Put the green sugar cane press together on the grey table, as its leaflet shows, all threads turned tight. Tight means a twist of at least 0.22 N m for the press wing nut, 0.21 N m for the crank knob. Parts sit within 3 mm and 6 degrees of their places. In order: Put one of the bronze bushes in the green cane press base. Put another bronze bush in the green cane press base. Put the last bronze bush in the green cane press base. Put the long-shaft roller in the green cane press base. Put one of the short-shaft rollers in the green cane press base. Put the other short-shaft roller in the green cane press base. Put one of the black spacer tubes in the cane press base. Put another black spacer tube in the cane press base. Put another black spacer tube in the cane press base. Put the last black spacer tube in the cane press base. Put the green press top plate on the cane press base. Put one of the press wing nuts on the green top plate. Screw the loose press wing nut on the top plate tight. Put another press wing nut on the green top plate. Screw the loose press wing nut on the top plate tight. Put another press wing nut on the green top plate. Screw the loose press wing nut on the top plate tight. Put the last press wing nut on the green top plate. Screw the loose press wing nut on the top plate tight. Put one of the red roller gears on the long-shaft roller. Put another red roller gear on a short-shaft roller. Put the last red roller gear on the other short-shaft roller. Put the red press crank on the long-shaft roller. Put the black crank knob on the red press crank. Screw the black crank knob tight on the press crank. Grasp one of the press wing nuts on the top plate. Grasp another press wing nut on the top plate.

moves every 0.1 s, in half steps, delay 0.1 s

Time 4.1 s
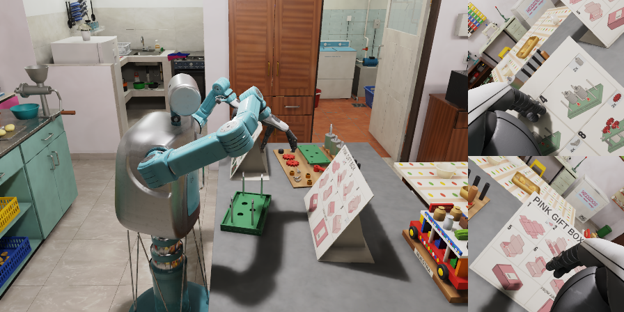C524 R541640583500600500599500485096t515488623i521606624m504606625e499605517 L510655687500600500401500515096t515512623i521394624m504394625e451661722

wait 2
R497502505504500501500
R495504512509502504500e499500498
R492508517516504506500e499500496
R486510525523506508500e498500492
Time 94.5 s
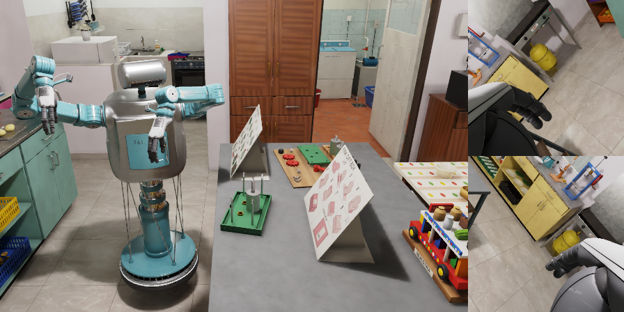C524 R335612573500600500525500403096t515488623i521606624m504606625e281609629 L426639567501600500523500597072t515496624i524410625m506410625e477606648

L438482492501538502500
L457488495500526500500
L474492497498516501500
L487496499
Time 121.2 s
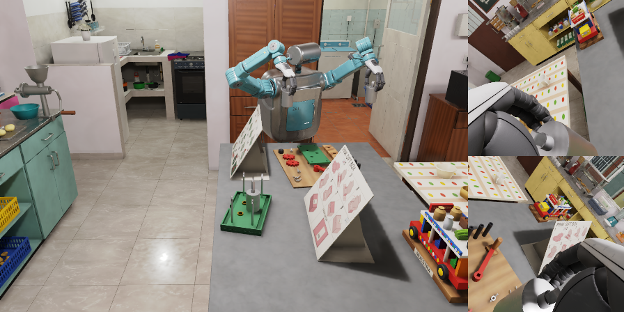C524 R567616702500600501541500409047t515513625i524575626m506575626e502609749 L676615716500600500452500588047t516485625i524423626m506423625e687595802

hold
B499499500
B497495501
L499492504 B494490502
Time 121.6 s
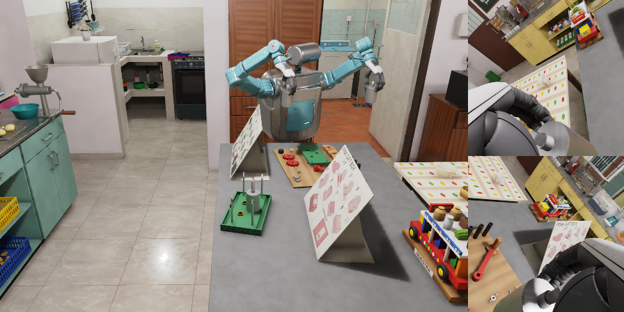C524 R567616702500600501541500409047t515513625i524575626m506575626e502609749 L676616717500600500452500588047t516485625i524423626m506423625e687595802

B490485503
B487480504
B484475505
B481470506
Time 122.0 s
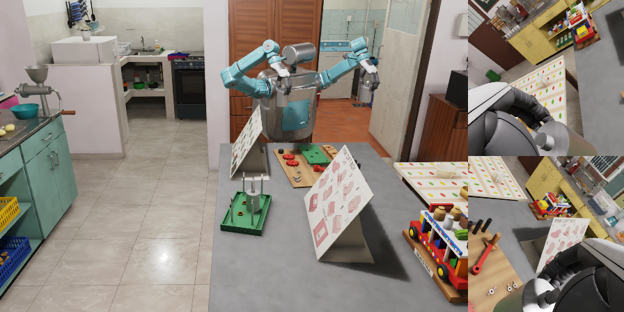C524 R559616703500600501542500409047t515513625i524575626m506575626e496609750 L668615719500600500451500587047t516485625i524423626m506423625e680595804

B478466506
B476462507
B474458508
B471454509
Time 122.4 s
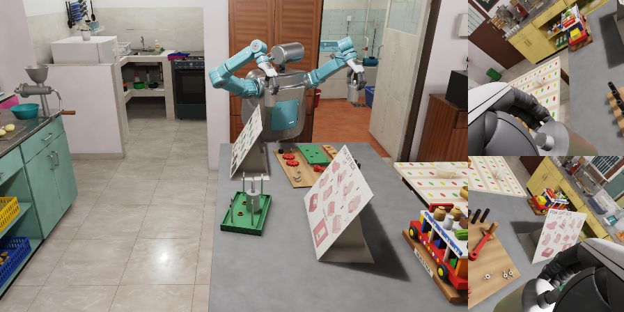C524 R544616705500600501543500410047t515513625i524575626m506575626e480609750 L652615723500600500449500586047t516485625i524423626m506423625e663595808

B469451510
B468449510
B466446510
B465444511
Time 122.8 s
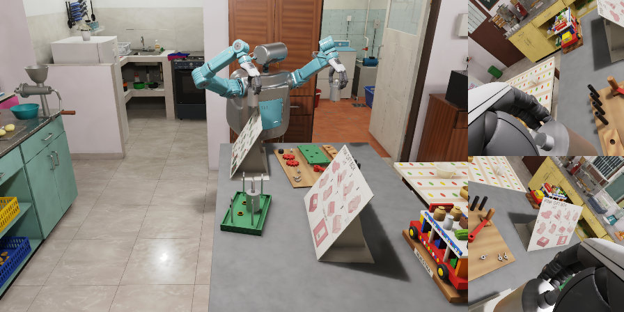C524 R522616707500600501546500411047t515513625i524575626m506575626e458609750 L630615728500600500446500584047t516485625i524423626m506423625e639595814

B464442512
B463441512
B462440511
Lt502466491i497518496m501517495 B462440511
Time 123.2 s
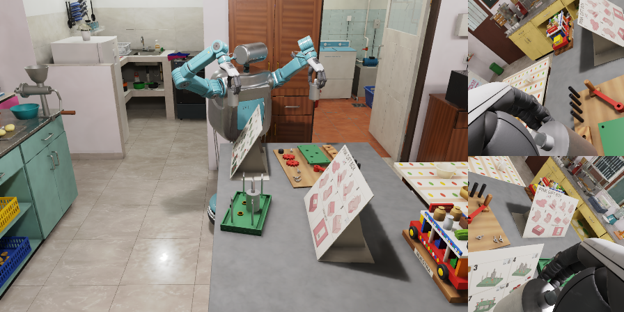C524 R496616708500600501549500413047t515513625i524575626m506575626e431609749 L603615733500600500443500582047t516485625i524423626m506423625e610595819

B462440512
B463441512
B463441511
B464443511
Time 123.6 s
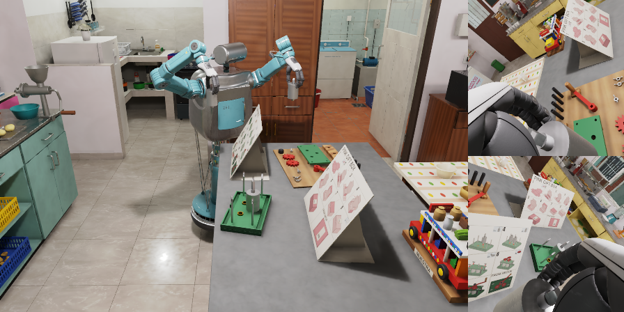C524 R469616708500600501553500415047t515513625i524575626m506575626e403609747 L576615738500600500440500580048t515485625i524423626m507423625e579595824

B465445511
B467447511
B468449510
B470452509
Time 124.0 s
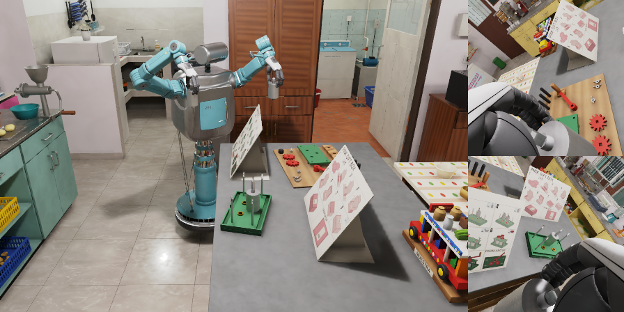C524 R445616708500600501555500417047t515513625i524575626m506575626e377609744 L551615741500600500438500578048t515485625i524423626m507423625e550595827

B472456508
B475460508
B477464507
B480468506
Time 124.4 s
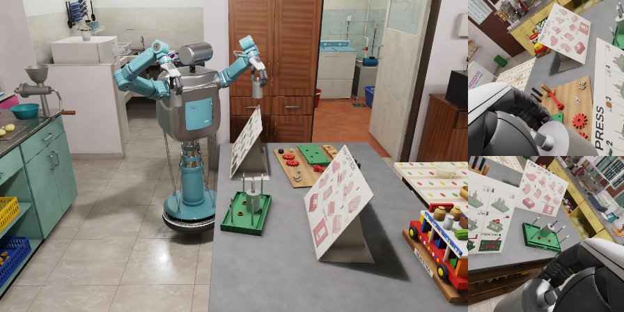C524 R426616707500600501558500418047t515513625i524575626m506575626e356609741 L530615743500600500436500577048t515485625i524423626m507423625e527595829

B482473505
B485477505
B489482504
B492487503
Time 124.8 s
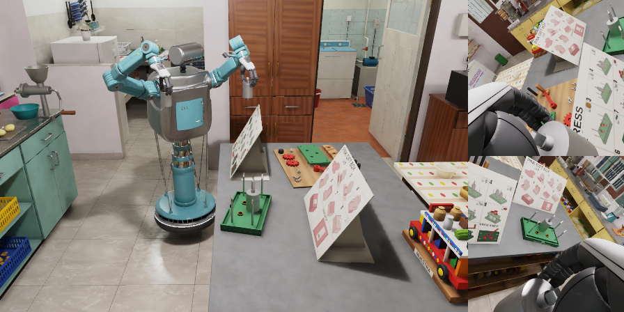C524 R414616706500600501559500419047t515513625i524575626m506575626e343609740 L518615744500600500435500576048t515485625i524423626m507423625e512595830

B495492501
hold
hold
hold
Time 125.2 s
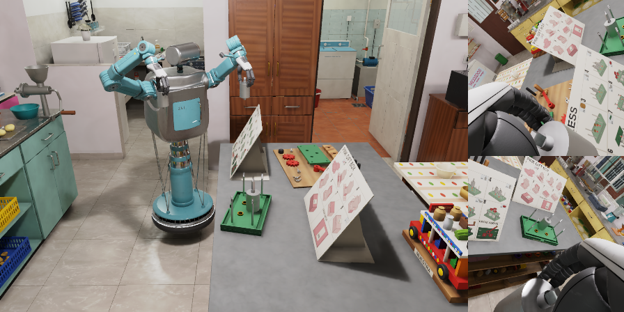C524 R412616706500600501559500419047t515513625i524575626m506575626e339609739 L515615744500600500434500575048t515485625i524423626m507423625e508595830

hold
hold
hold
B503498500
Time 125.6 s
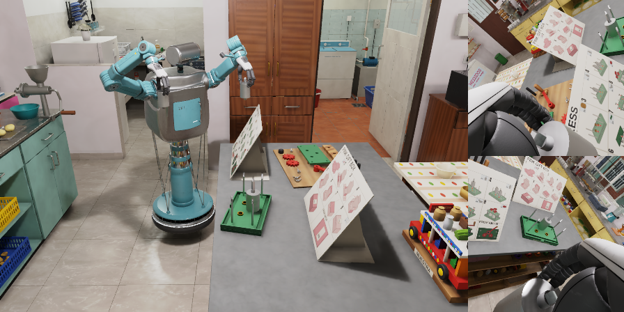C524 R412616706500600501559500419047t515513625i524575626m506575626e339609739 L516615744500600500434500575048t515485625i524423626m507423625e508595830

B508494501
B513489501
B519484501
B524479501
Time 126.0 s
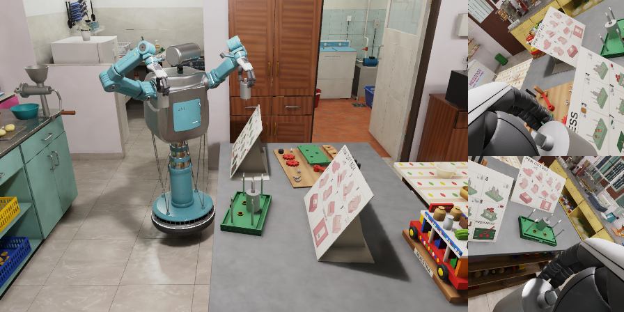C524 R412616701500600500559500419047t515513625i524575626m506575626e339609735 L516615739500600500434500575048t515485625i524423626m507423625e508595826

B529476502
B534473502
B538469502
B541466502
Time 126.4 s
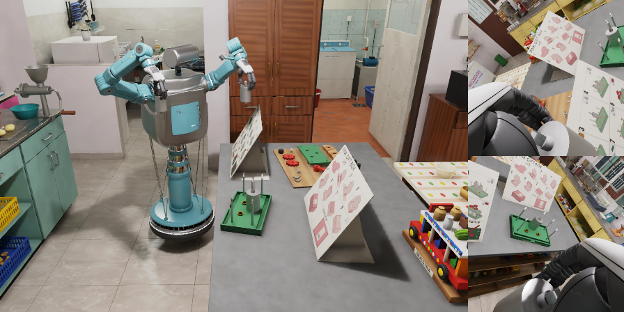C524 R412615683500600500560500420047t515513625i524575626m506575626e339609718 L516615721500600500434500575048t515485625i524423626m507423625e508595810

B544463502
B547460503
B550459503
B552458503
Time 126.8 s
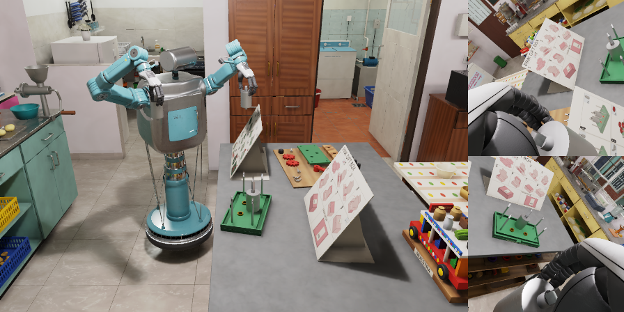C524 R412616657500600501560500420047t515513625i524575626m506575626e339609692 L515615696500600500433500574048t515485625i524423626m507423625e507595785

B553456503
B553455503
B554456503
B554456503
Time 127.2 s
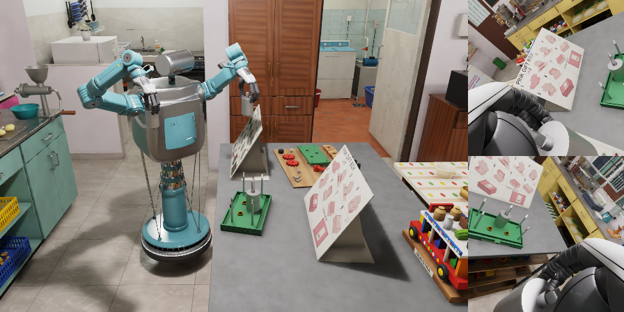C524 R413616625500600501561500421047t515513625i524575626m506575626e339609660 L515615665500600500432500574048t515485625i524423626m507423625e506595755

B552457503
B550458503
B549459503
B547461503
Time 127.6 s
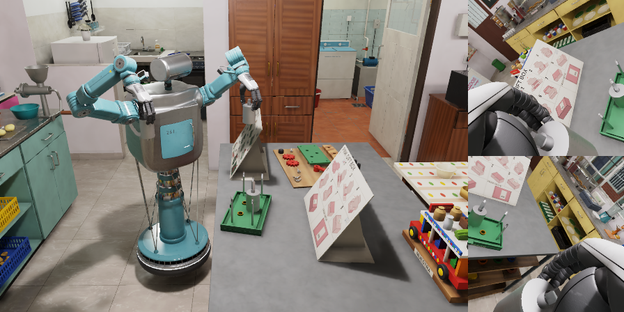C524 R414616595500600501562500421047t515513625i524575626m506575626e339609629 L516615636500600500432500573048t515485625i524423626m507423625e506595726

B543464502
B539468502
B536471502
B532474502
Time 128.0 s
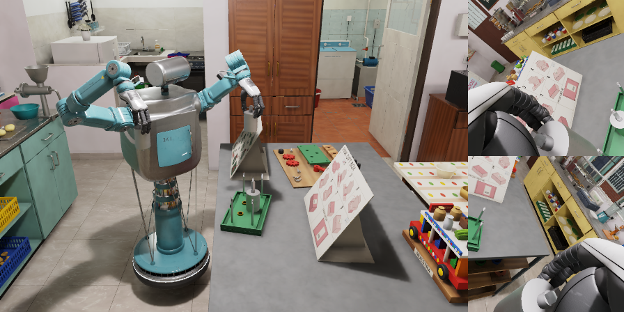C524 R414616570500600501562501422047t515513625i524575626m506575626e340609603 L516615612500600500431500573048t515485625i524423626m507423625e505595701

B527478502
B521482501
B516486501
B511491501
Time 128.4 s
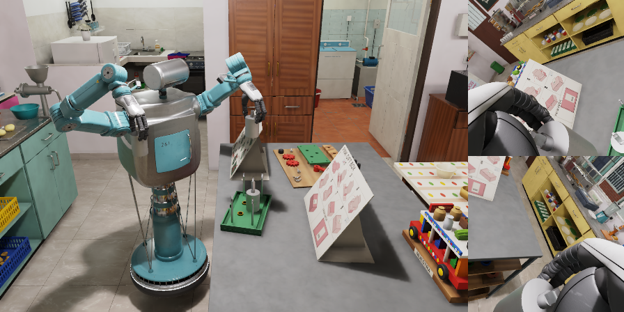C524 R415616556500600501563501422047t515513625i524575626m506575626e341609587 L517616598500600500431500572048t515485625i524423626m507423625e505595685

B506495500
hold
hold
hold
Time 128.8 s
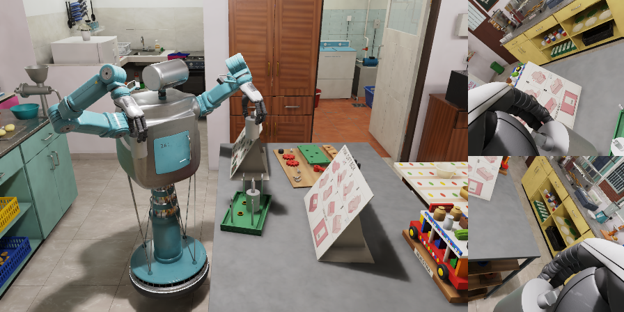C524 R415616553500600501563501422047t515513625i524575626m506575626e341609582 L517615595500600500431500572048t515485625i524423626m507423625e505595681

hold
hold
hold
hold
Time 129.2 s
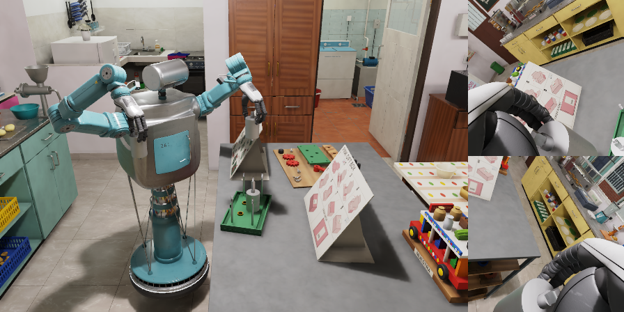C524 R415616553500600501563500422047t515513625i524575626m506575626e341609582 L517615595500600500431500572048t515485625i524423626m507423625e505595681

L493506491
L488522478
Ri497482496m500483494 L483546467500498500500
L480564464
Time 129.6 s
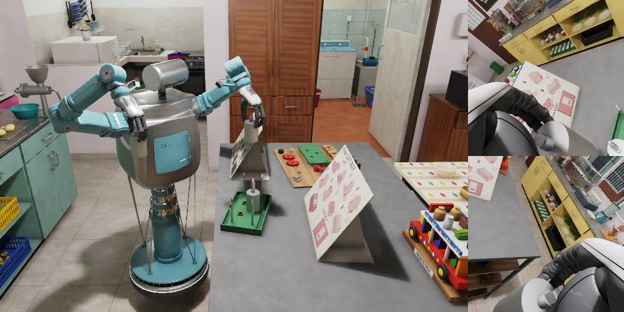C524 R415616553500600501563500422047t515513625i524575626m506575626e341609582 L515620592500600500431500572048t515485625i524423626m507423625e505596679

L477580461500498500500
L476584459500498500500
L476588457500498500500e488538464
L475588455500498500500e482540464
